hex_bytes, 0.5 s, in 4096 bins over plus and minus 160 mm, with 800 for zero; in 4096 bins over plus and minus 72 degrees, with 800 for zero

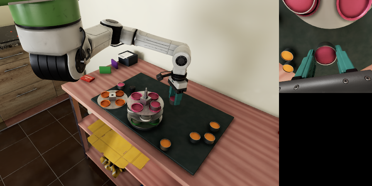R 186 543 691, 0 100 0, -30 0 95, 47. Base. Camera 684, 1 59 80, 100 -2 0

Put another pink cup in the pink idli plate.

BC3AC1676800800800913800800800
